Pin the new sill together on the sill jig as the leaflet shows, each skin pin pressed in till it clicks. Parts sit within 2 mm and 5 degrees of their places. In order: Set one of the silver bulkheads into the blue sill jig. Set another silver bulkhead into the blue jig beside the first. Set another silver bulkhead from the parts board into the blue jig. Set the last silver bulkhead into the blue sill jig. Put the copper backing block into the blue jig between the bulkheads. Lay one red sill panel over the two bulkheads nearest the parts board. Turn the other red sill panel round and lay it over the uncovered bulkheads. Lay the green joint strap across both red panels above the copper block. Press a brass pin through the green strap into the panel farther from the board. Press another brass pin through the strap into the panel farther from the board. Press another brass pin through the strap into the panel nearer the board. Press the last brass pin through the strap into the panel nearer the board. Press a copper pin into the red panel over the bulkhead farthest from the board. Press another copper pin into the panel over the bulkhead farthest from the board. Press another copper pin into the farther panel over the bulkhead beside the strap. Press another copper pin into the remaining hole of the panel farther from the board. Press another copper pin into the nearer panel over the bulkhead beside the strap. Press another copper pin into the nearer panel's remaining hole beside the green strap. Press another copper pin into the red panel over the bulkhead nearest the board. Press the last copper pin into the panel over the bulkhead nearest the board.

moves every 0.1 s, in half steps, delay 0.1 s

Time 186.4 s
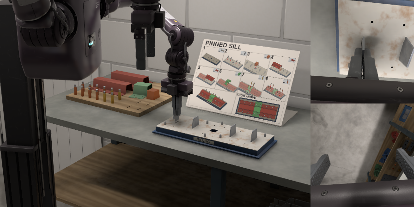C520 R492587552500600500517500598110e420513527 L517676698500600499584499446002e480573753

L496508499
L498508499
L498510499
L497512501
L497512501
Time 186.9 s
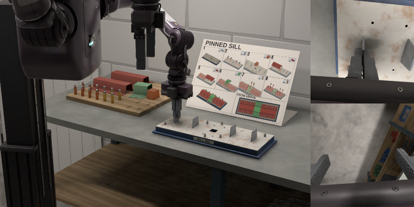C520 R492587552500600500517500598110e420513527 L517680698500600499584500446002e481574753

L498510499
hold
L498500499
hold
hold
L498500499500500500524
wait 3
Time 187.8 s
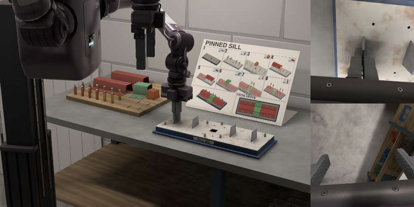C520 R492587552500600500517500598110e420513527 L517681698500600500584500446002e481575752

hold
hold
hold
hold
hold
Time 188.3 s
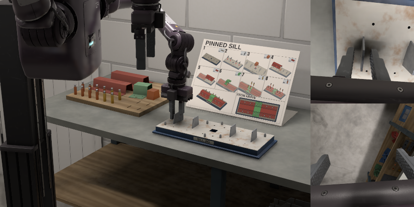C520 R492587552500600500517500598110e420513527 L517681698500600500584500446026e481575752

hold
hold
L498476499
L497452503500500500540
L492442516500496500500
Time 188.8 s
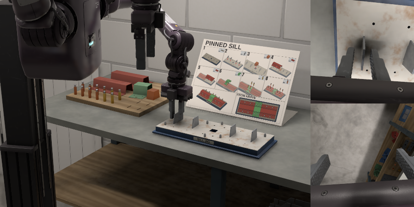C520 R492587552500600500517500598110e420513527 L517678698500600499584499446026e479573754

L488444536500490500500
L481456565500476500500
L473470590500460500500
L469482601502448501500
L470490604502438501500e405504515
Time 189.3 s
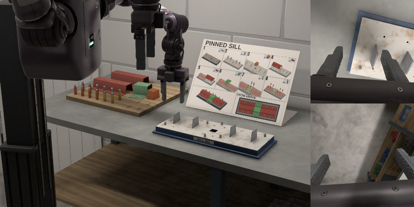C520 R492587552500600500517500598110e420513527 L512666715501600500594499467066e457571761

L471496602500430500500e409508508
L471498600500426500500e419506503
L470498599500426500500e437494498
L470498599500426500500e446486497
L469500601502428501500e457482496
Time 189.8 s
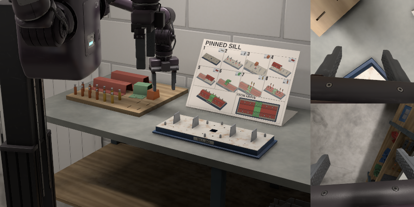C520 R492587552500600500517500598110e420513527 L504665743500600499594500534066e435570761

L471502602502432501500e468484496
L471508600500442500500e474492496
L473514594500454500500
L478520575500468500500
L483524551502482501500
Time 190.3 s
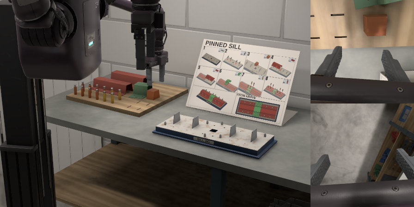C520 R492587552500600500518500598110e420513527 L496668771500600499561500579066e430568760

L489526528502492501500
L494522511
L497512503
hold
hold
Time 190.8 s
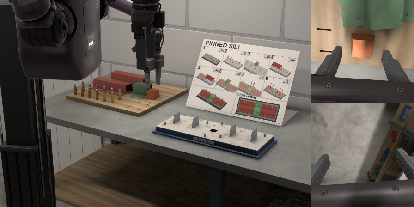C520 R492587552500600500518500598110e420513527 L494674777500600500557500582066e431568761

hold
hold
L499498497
L499498496
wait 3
L498512499
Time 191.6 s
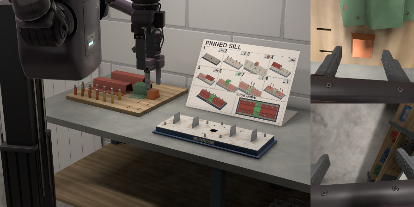C520 R492587552500600500517500598110e420513527 L494674776500600500557500582066e431568761

L498526499
L498536499
Re503500499 L499540497e518510502
L498530499
L498516499
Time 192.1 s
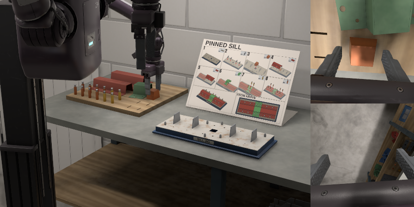C520 R492587552500600500518500598110e420513527 L494682776500600500557500582066e436570761

hold
hold
L499498497501498498460
L499498497500498500460
L498498499500500500460
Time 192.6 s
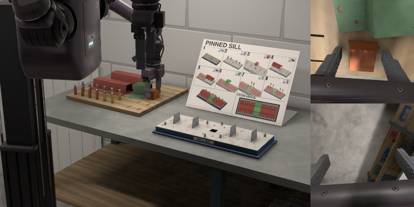C520 R492587552500600500517500598110e420513526 L494684776500600500556500583066e436570761

hold
hold
L497498497500500500460
L497498497500500500460
L499498497500500500490
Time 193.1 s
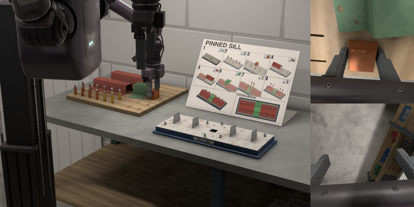C520 R492587552500600500517500598110e420513526 L494684776500600500556500583046e436570761

L499498497500500500490
L498498499500500500490
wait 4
L499484497
L499468497
L501454492
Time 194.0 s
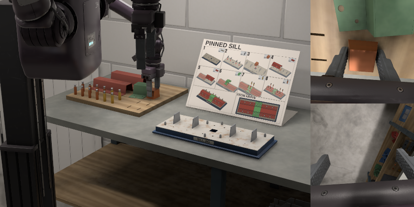C520 R493587553500600500517500598110e420513526 L494681777500600500556500583046e435570761

L505446478
L520452452
L536466428
L548476412e533512502
L547480408
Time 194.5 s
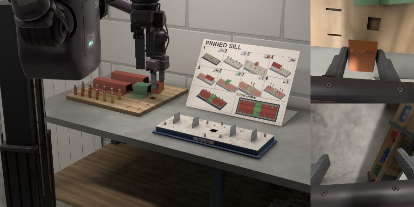C520 R492587552500600500518500598110e420513526 L502671762500600500556500583046e436570761

L548482406
L546486406
L546486406
L548486406
L548486406500498500500
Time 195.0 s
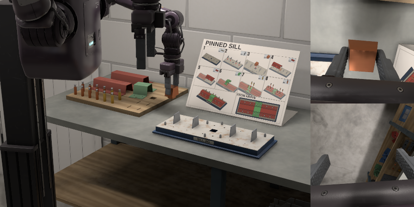C520 R492587552500600500517500598110e420513526 L516669737500600500556500583046e453571762

L548486406
L548486406
L548486406
L545486407e590496464
L546486406499498497500e588494455
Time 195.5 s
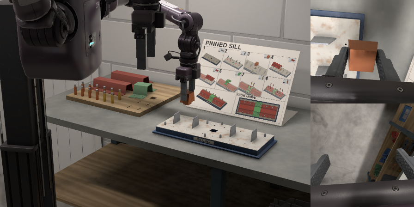C520 R493587552500600500517500598110e420513526 L530666711499600500555500583046e478571755

L548486406e586496448
L545490407e587498440
L547498408
L544506411
L535518425
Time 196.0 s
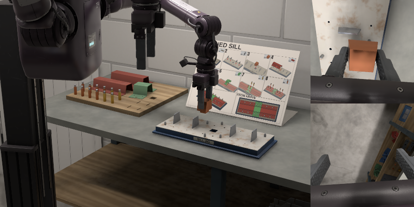C520 R493587552500600500517500598110e420513526 L545667686500600500555500584046e500571739

L527526444
L515528467
L506524483
L499520496
L500512500
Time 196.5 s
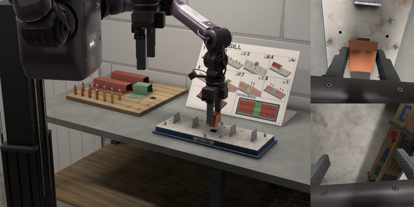C520 R492587552500600500517500598110e419513526 L549675677500600500555500584046e507575730

L497504501
hold
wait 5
L497494501
hold
hold
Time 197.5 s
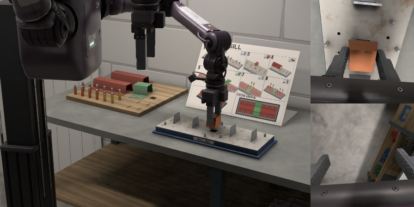C520 R492587552500600500517500598110e420513526 L549676677500600500555500584046e506576730

hold
L498498499
L498502499
L497506501
L497508501
L498508499
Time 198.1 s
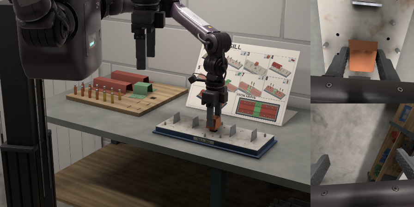C520 R492587552500600500517500598110e420513526 L549678677500600500555500584046e507577729

L498508499
L497508501
L497506501
hold
L498496499
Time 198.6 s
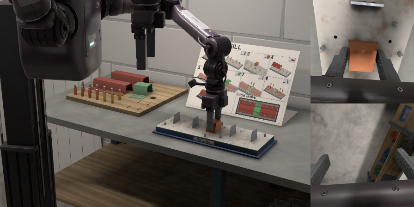C520 R492587552500600500517500598110e420513526 L549681677500600500555500584046e507578729

hold
hold
L496498499501500498520
hold
hold
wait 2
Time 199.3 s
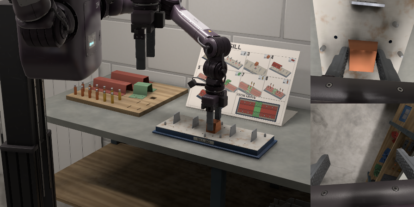C520 R492587552500600500517500598110e420513526 L549681677501600500555500584056e507578729

hold
hold
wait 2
L497476501
L496454505500500500512
L486450517e489474520
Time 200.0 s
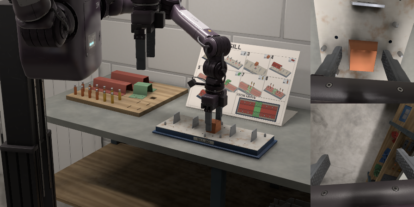C520 R492587552500600500517500598110e420513526 L549678677501600500555499584066e506576730

L472460533
L456472557
L442482574
L435490584
L434494586
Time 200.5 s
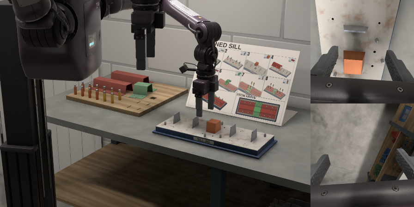C520 R492587552500600500517500598110e420513526 L538669691501600500555499584078e492572746

L434496586
L434498586
L434500586
L433500583
L433498583
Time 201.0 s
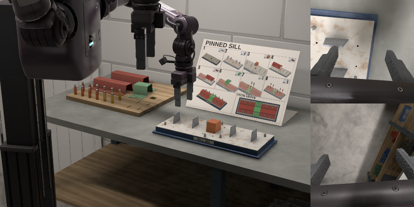C520 R492587552500600500517500598110e420513527 L520669715501600500555500584078e464571760

L435498584
L434498586e398496511
Re503500503 L435498584499502502500e402500504
L435498584e407498495
L435498584
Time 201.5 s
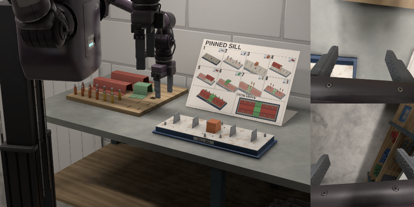C520 R492587552500600500517500598110e420513527 L502669738500600499555500583078e435570761

L433498583502500501500
L435498584
L435498584e435490481
L435498584e446494480
L433498583
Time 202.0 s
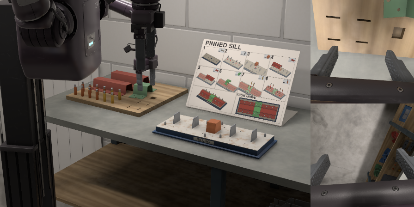C520 R492587552500600500517500598110e420513527 L484669762500600500555500583078e416567756

L433498583
L435498584500502500500
L435498584e480488489
Re500494500 L435498584e485494493
L433500583502500501500e494494498
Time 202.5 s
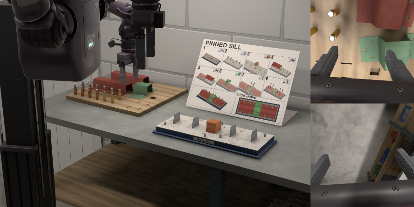C520 R492587552500600500517500598110e420513527 L465669785500600499556501583078e409563753

L435504582e500494500
L442506576
L450508562
L462510544
L476514528
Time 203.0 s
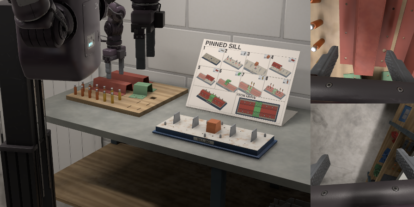C520 R492587552500600500517500598110e420513527 L449671806500600500556501583078e412563754

L486514517
L494508506
hold
hold
hold
hold
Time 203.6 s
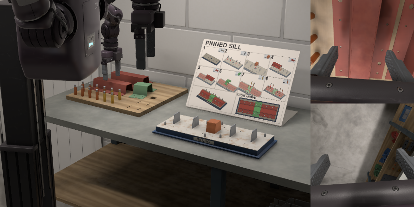C520 R492587552500600500517500598110e420513527 L447673809500600500556500583078e414564755

L497500497
hold
L499500497
hold
L499498497
hold
L498506499
L498518499
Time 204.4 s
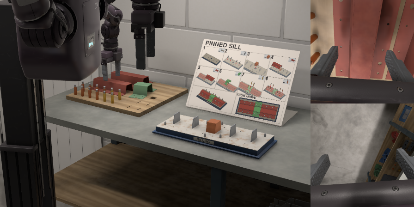C520 R492587552500600500517500598110e420513527 L447674809500600500556500583078e414565755

L499530497
L501538498
L500536500
L498522499
L499510497
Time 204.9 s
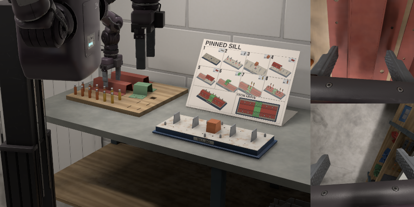C520 R492587552500600500517500598110e420513527 L447683809500600500556500583078e417569756

hold
hold
L496498499500500500460
L496498499500500500460
L498498499500500500460
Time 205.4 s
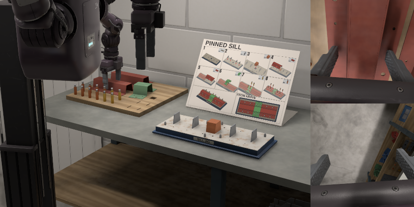C520 R492587552500600500518500598110e420513527 L447684809500600500556500583078e417569756

hold
L499498497501500498460
L499498497501500498460
L499498497500500500490
L498498499500500500490
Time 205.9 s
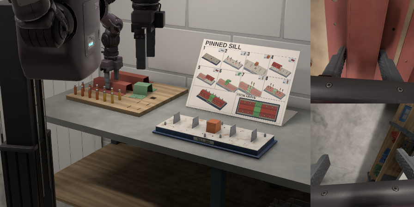C520 R492587552500600500517500598110e420513527 L447684809500600500556500583052e417569756

L498498499501500498490
hold
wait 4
L499484497
L499466497
L497444495e478476491
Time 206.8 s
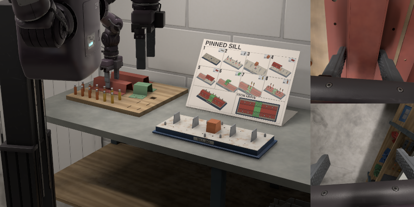C520 R492587553500600500517500598110e420513527 L447681809500600500556500583052e415568756

L501426490e477470488
L509420480e477464486
L519430466e481472487
L534456448
L546484431500500500500
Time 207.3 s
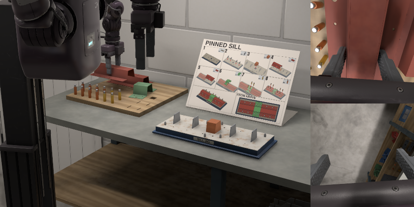C520 R492587552500600500518500598110e420513527 L452664801500600500556500583052e408560752

L555498417
L557498409
L558498405
L558498407e508516507
L557500409e520520511
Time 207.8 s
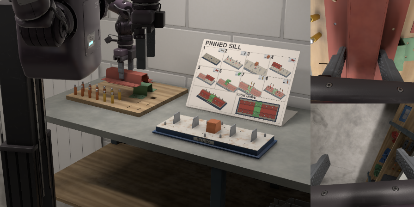C520 R492587552500600500517500598110e420512527 L469665778500600500556500583052e408562752

L557500409498498499500e527514515
L560498408e538518519
L560498408e548516522
L558500407e558516523
L558498407e564514523
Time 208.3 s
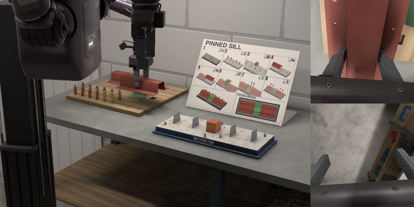C520 R492586552500600500517500598110e420512527 L486666753500600500555500583052e419566757

L556498407500500500500e579516522
L558498407e588516520
L558498407
L559498410
L557498409
